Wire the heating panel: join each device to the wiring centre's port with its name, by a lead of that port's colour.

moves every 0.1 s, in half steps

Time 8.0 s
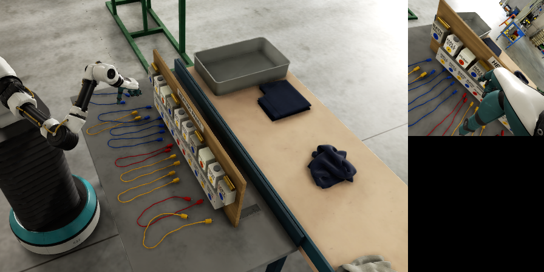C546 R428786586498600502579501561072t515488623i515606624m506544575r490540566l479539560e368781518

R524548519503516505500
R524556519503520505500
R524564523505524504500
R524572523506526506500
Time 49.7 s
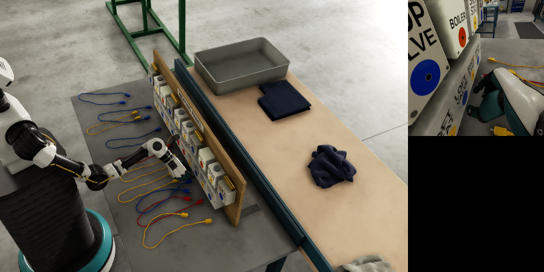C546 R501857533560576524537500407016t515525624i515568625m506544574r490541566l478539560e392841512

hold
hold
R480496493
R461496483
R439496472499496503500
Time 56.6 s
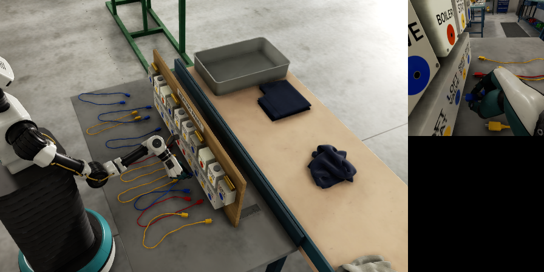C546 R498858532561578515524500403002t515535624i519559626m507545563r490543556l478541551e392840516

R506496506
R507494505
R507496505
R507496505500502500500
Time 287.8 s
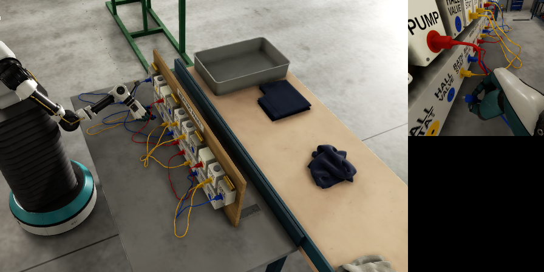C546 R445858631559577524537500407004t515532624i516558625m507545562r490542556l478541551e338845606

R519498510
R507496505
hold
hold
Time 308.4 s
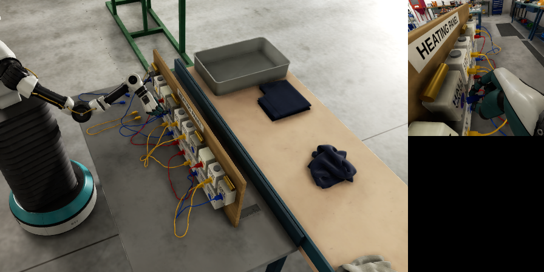C546 R465826607564576513520500402000t507537623i525554624m506545562r490543556l478542551e359824603

R503498510500504500500
Rt514519494i496481491
Rt516519494
hold
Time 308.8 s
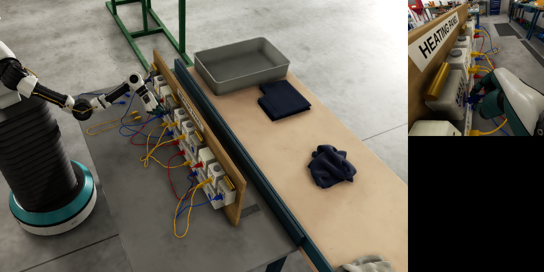C546 R465826608564576511518499402000t506538622i522556625m506545562r490543556l478542551e360823605

Rt517518494i498479490
Ri497478489
hold
Rt518521492i503479490
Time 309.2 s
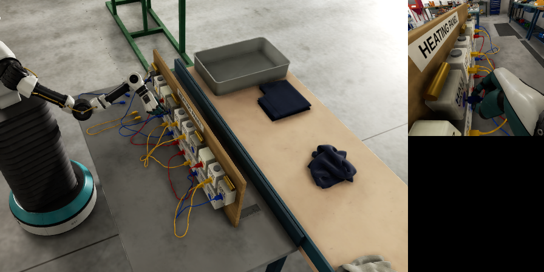C546 R465826608564576511518499402001t508535623i518557625m506545562r490543556l478542551e360823605

hold
hold
Rt505524491i504480492
Rt498523491i504480492
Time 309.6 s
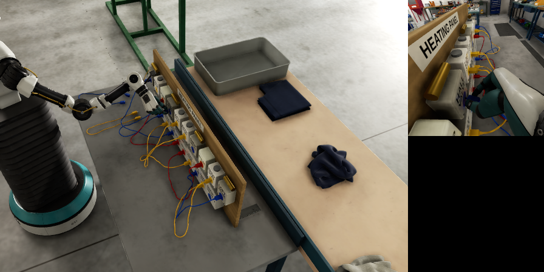C546 R465826608564576512518500402003t523533624i517557625m506545562r490543556l478542551e360823605

R499498498
R492498493500498500500t499522491i498477489
R482496492500494500500
R478496489500490500500t506521492
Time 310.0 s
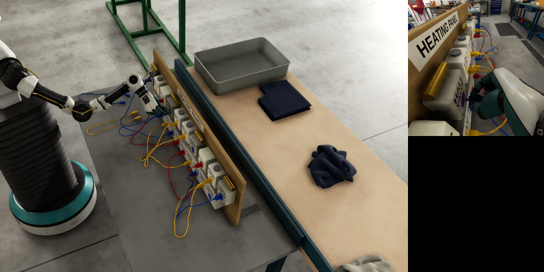C546 R464827607563576513520500402002t514534624i517558625m506545562r490543556l478542551e359825603

R482494492500488500500i503478490
R487496493500486500500
R488496495500486500500t501523492
R490496494500486500500
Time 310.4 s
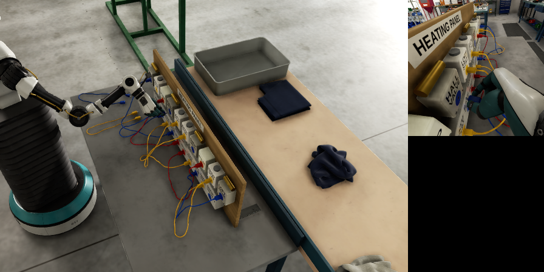C546 R462826606562576518528500404003t518533624i516557625m506545562r490543556l478542551e357826595

R490496494500486500500t499523491
R491496496500488500500
R489496497501490502500
Rt499522491
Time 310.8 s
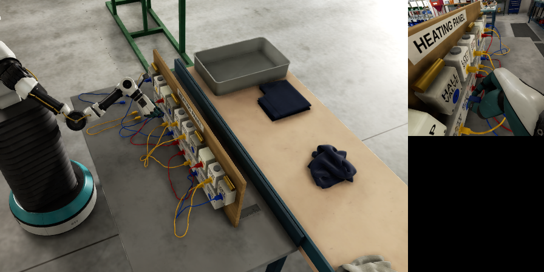C546 R460827605560576523536500407003t516533624i516558625m506545562r490543556l478542551e356826588

hold
hold
hold
hold
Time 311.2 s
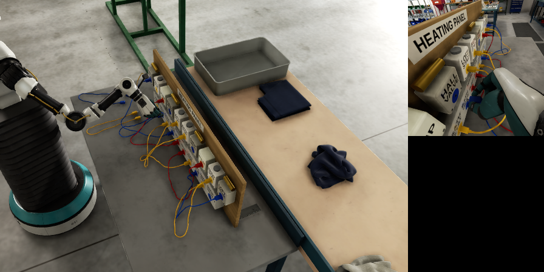C546 R460827605560577524537500407003t513533624i516558625m506545562r490543556l478542551e356826587

hold
hold
hold
R482490496499496498500t502522492i504478490
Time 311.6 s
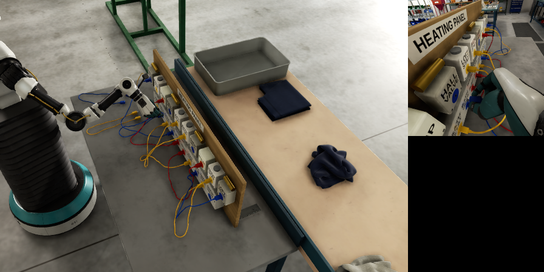C546 R460827605560577524537500407003t512533624i516558625m506545562r490543556l478542551e356826588

R463484495499492498500
R442480507498490501500
R434480530500490500500
R437482555
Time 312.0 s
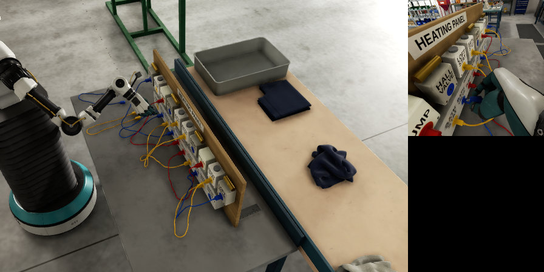C546 R451824607559576527542500409003t511533624i516557625m506545562r490543556l478542551e352826578

R445486574500496500500
R451492589
R454500591
R456516586500502500500
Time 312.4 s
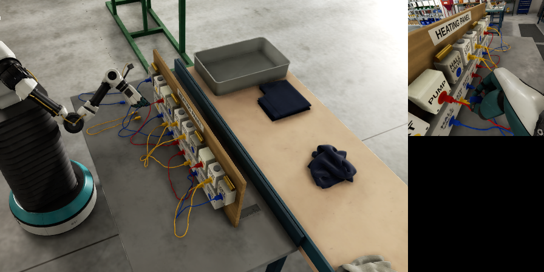C546 R441823622558576528544500410003t510533624i516557625m506545562r490543556l478542551e349835595

R459534575500504500500t503522492i504478490
R467560557500506500500
R477578540500506500500
R486590524500508500500t509523492i502479491
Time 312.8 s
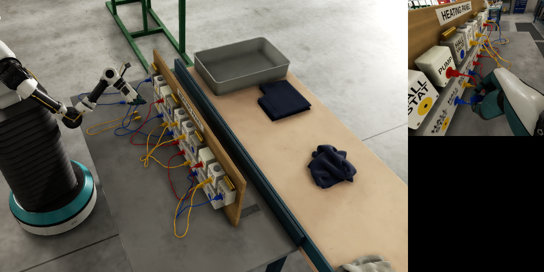C546 R434834634559577526541499409001t507534623i518556625m506545562r490543556l478542551e340843610

R490592515500508500500
R492594511500508500500
R492594511500506500500
R497592511500504500500
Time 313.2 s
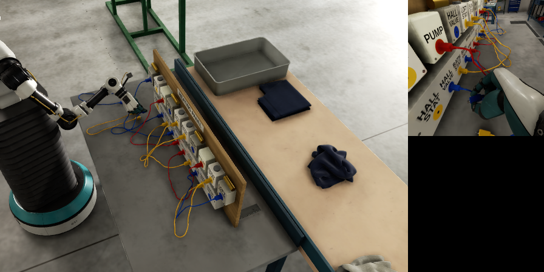C546 R433853637560577522536499407001t508535623i519557625m506545562r490543556l478542551e332848612

R499588510500504500500
R502572508
R501556506
R501534502
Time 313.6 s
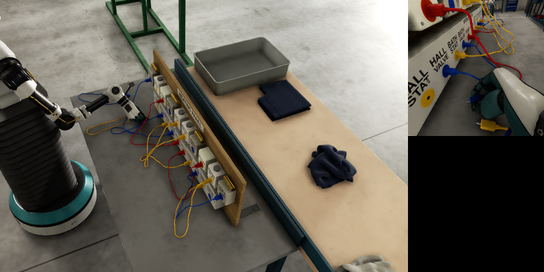C546 R434868638560577521534499406001t508535623i520557625m506545562r490543556l478542551e328849613

R498520501t507517495i500483493
Rt502506499i499494498
Rt499499500i500501500
Rt499497500i500502500
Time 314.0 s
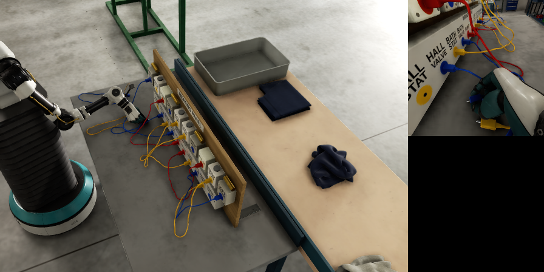C546 R434871638561576521534499406002t508534624i519559626m506545562r490543556l478542551e328850613

Rt500495500i501504500
Rt503490500i499508499m500499505r500498504l501498503
Rt506488501i497509499m500498507l500499503
Rt506489501i496507499m500498508r500498507l500499504
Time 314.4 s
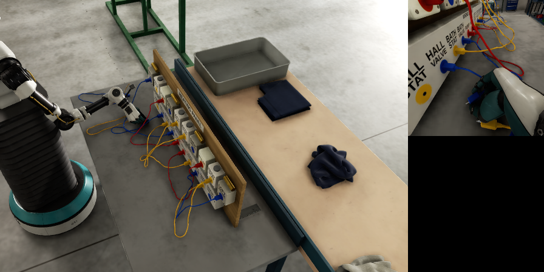C546 R434871638560577521534499406013t512527623i518567625m506544567r490541559l478541553e328850613

Rt506493501i497502500m500500506r500500504
Rt502500500i498499500m500501505r500500504l501498504
Rt499504500
R497494499r500500502l501499503
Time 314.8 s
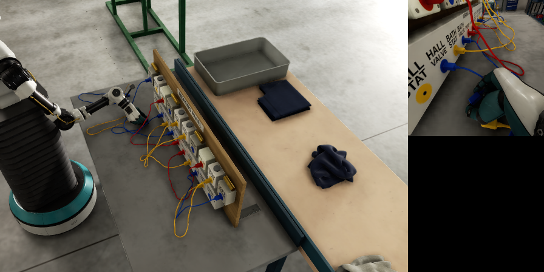C546 R434872639560577521534499406018t516523624i515569625m507543573r490541564l479539558e328850613

R497490499r500500502
R492480498
R486468496t501505499i501494499r500499500
R481464494t501513497i502487497m500500497r500500497l500501498
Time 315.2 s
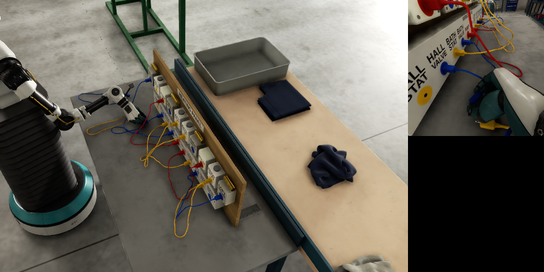C546 R433869638560577522534500406015t515526624i515568625m507544574r490541566l479539559e328850612

R478466494t501516496i502484496
R484478495t500506499i500495499m500500497r500500497l501500497
Rt499490503i498511503m500500502r500500502l500500502
Rl500500502
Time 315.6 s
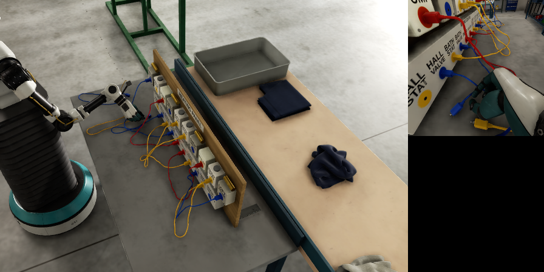C546 R430865637560577521534499406002t515535623i516559624m507544571r490540563l479539557e327850611

Rl500500502
Rm500500502r500500501l500500501
hold
hold
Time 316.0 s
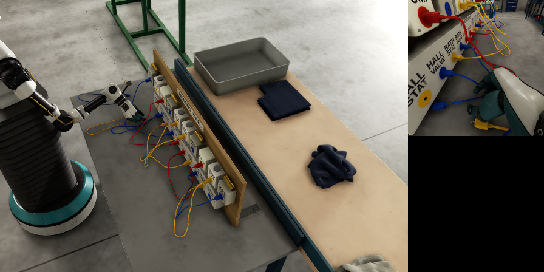C546 R431865637560577521534499406015t515526625i515568625m507544575r490541566l479539559e327850611

R502496504502494499500
R509496509502488499500
R517494511500482500500
R524494514500480500500
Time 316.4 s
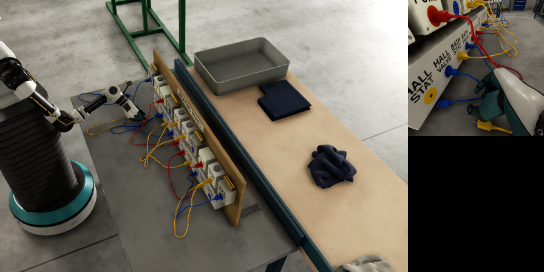C546 R433864639558577527542500409015t515526625i515568625m507544575r490541566l479539559e328850610

R528494517500476500500
R528496521500476500500
R529496523499476498500
R527498524501480497500
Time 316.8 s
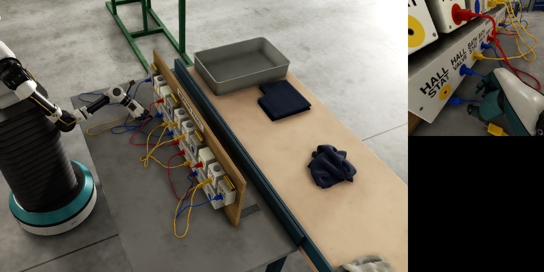C546 R439864643553577536556499417015t515526625i515568625m507544575r490541566l479539559e331849609

R521498522502484499500
R513498516500488500500
R507496508
hold
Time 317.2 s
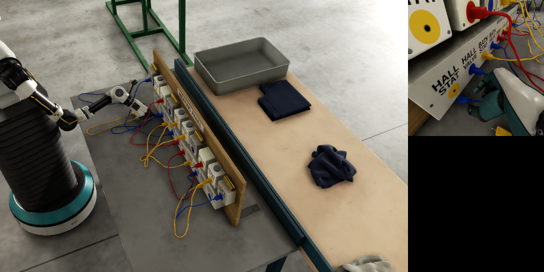C546 R442865646551577539562500421015t515526625i515568625m507544575r490541566l479539559e333847609

hold
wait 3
R502500504503498496500
R508504507506494494500
R515512510509490491500
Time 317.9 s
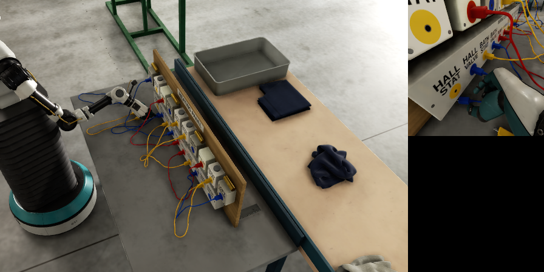C546 R443865647552575542563500422015t515526625i515568625m507544575r490541566l479539559e333847609

R520516512509488488500
R520524512509490491500
R518526513507492492500
R512520509
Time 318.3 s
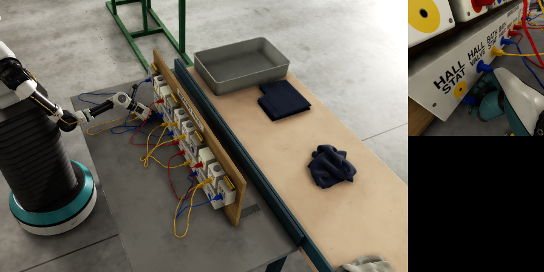C546 R447870650553569549568500427015t515526625i515568625m507544575r490541566l479539559e334847608

R504512507
hold
hold
hold
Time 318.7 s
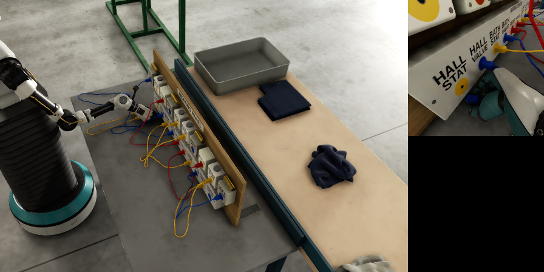C546 R448872651553568550569500427015t515526625i515568625m507544575r490541566l479539559e334847609

Rt500507500i500494500
hold
Rt500507500i501494500
Rt500506500i501494500
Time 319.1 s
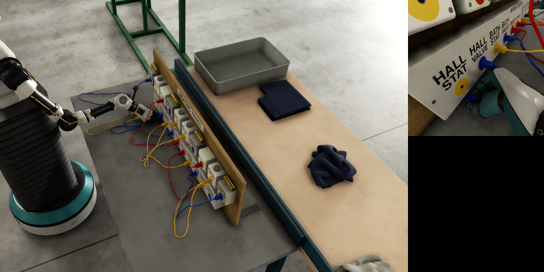C546 R448872651553568550569500427005t515533625i515562626m507544575r490541566l479539559e334847609

Rt500506500i501494500
Rt500505499i501495499
Rt501514495i502486495m500500497r500500498l500500499
Rt501522492i503479492r500500497l500500497
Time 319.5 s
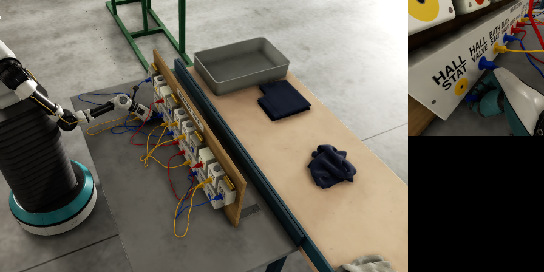C546 R448872651553568550568500427002t515534625i516560626m507544573r490541565l479540559e334847609

Rt501517495i502484495m500500497l501500497
Rt501514496i502487496m500500497r500500497
Rm500500497r500500497l501501498
Rm500500497l500500498
Rm500500497r499500497l500500498
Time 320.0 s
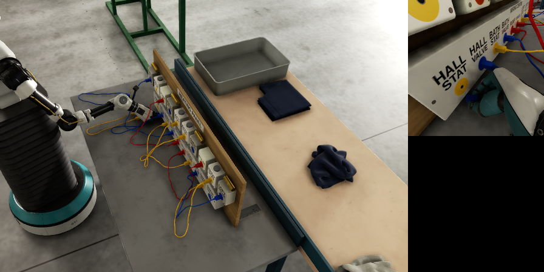C546 R448872651553568550568500427002t515535625i515560626m507544569r491541560l479540555e334847609

R495496498m500500497l500500498
R483490494m500500497r500501497l500501498
R466484484
R447472474m500500497r500501498l500501498
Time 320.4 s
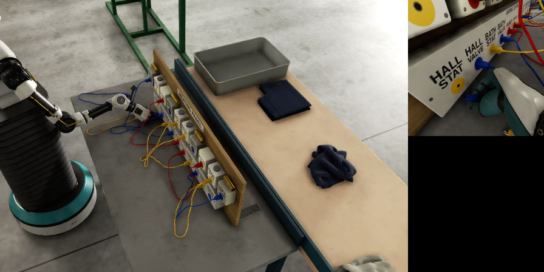C546 R444870649553568550568500427002t515535625i515560626m507544565r490541557l479541552e332848606

R437460469500504500500
R440440467500514500500
R454424471500522500500t501516495i503484495m500501499r500502499l500501499
R473412476500530500500t501518494i503482494
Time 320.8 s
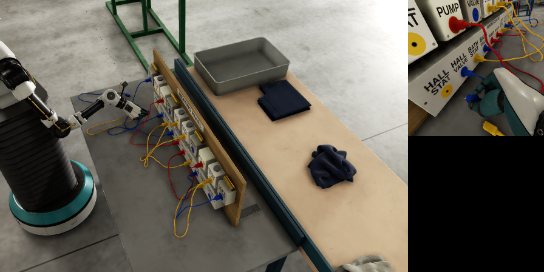C546 R434859642558568544561500421002t515535625i516560626m507545563r490543556l478542551e326851599

R488408482500532500500t502521492i504480492
R498402483500532500500t503523491i504478491
R501400486500526500500t503525490i503476489
R502398487500520500500t504525490i500475489
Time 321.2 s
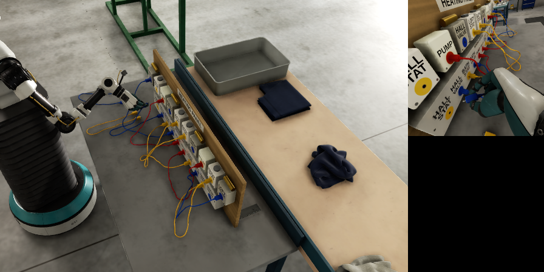C546 R434840638566568533544500410000t511537624i523558626m507545563r490543556l478542551e332848606

R503400485500514500500t507521492i496478490
R512408468500510500500t510514496i498485495
R522422449500508500500t509513496i502488496
R532448430t505514496
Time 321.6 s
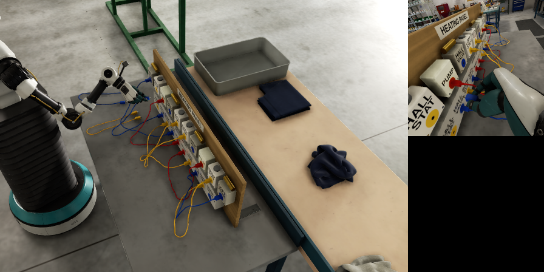C546 R438824630568568528538500407003t518535625i516560626m507545563r490543556l478542551e342842606

R537472418t501514496
R539490413t499514496
R540496412
R542502415
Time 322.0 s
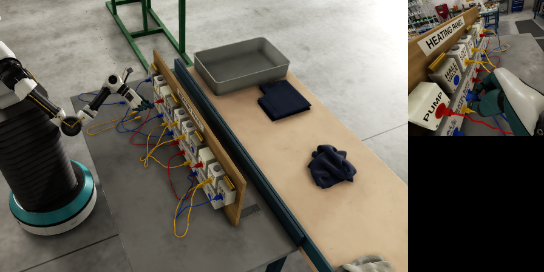C546 R447823613568568528538500407003t517535625i516560626m507545563r490543556l478542551e348834586

R546504422
R551508447t500516495i502485495
R552512474t501518494i503482494
R542512497t501520492i503480492
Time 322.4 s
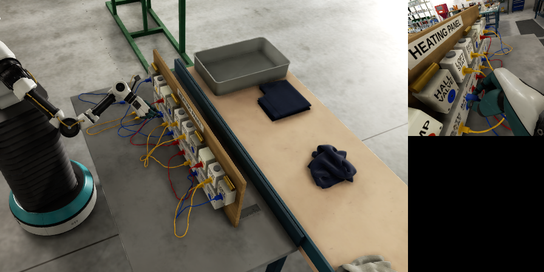C546 R457826604567568528538501407002t517535625i516560626m507545563r490543556l478542551e351827576

R530508509t501522491i504478491
R515504510499502498500t501520493i504480492
Rt500513496i502487496
hold
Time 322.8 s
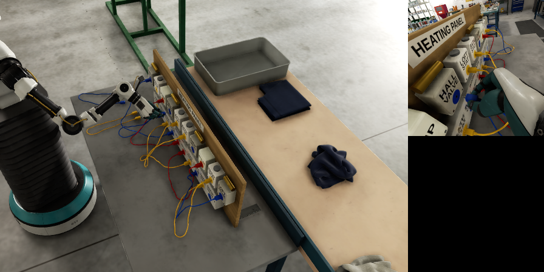C546 R460827605568568527537500407003t517535625i517560626m507545563r490543556l478542551e352828582

hold
hold
hold
hold
R504494507499494503500
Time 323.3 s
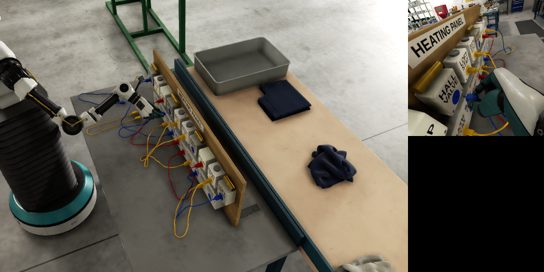C546 R460827605568568527537500407003t516535625i516560626m507545563r490543556l478542551e352828582

R510492510497490504500
R513492511497492504500
R511494508
R508494507500502500500
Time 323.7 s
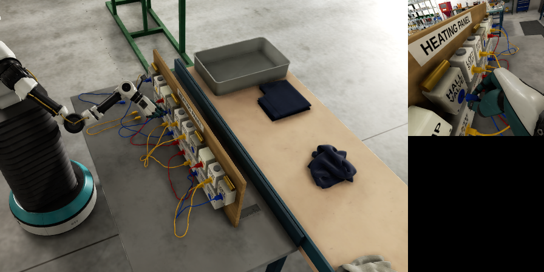C546 R463826607565570529541500409003t516535625i516560626m507545563r490543556l478542551e354827585

R507496505500504500500
R506496506500510500500
R504498507500514500500
R502496508
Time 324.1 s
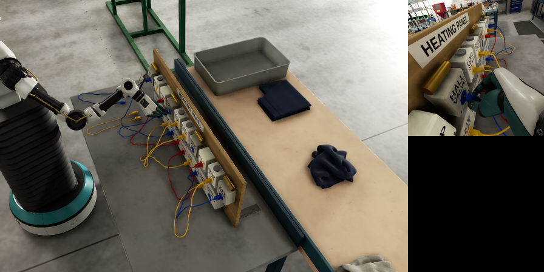C546 R464827608567570525535500406003t515535625i516560626m507545563r490543556l478542551e355827591

Rt501515495i503484494
Rt501517494i503481493
Rt502520493i504479492
Rt502522492i504478491
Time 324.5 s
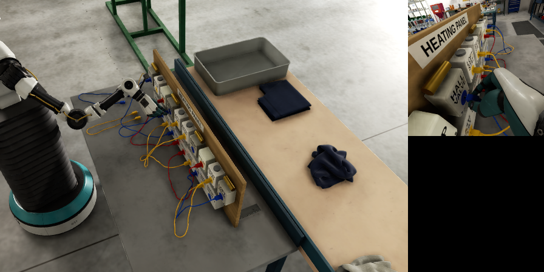C546 R464826608567570524534500406002t515535625i517560626m507545563r490543556l478542551e356827592

R503498505500504500500t504532486i506468484
R505498509500510500500t505536482i506464480
R509498513500514500500i507464480
R513498516499514498500t507536482
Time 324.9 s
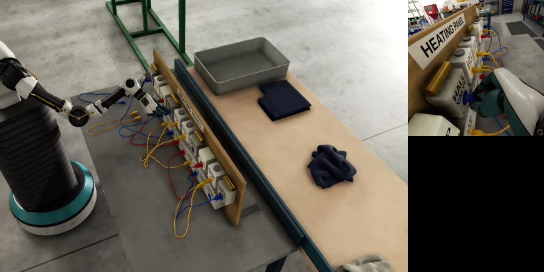C546 R465826608568570519527500404001t512536624i516560626m507545563r490543556l478542551e357827597

R516498516501512497500
R517500518
R516502516500502500500
R512502514500500500500
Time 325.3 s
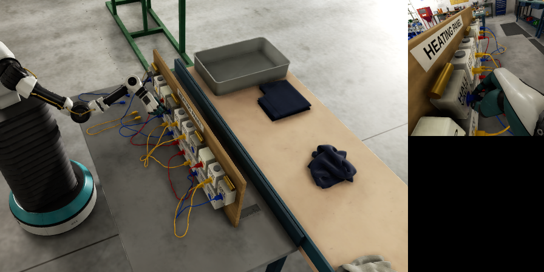C546 R467826609570570516523499403000t510538624i515560626m507545563r490543556l478542551e358826603

Rt512534483
hold
hold
R506500506t506518494i503480493
R500498500t499500500i500499500
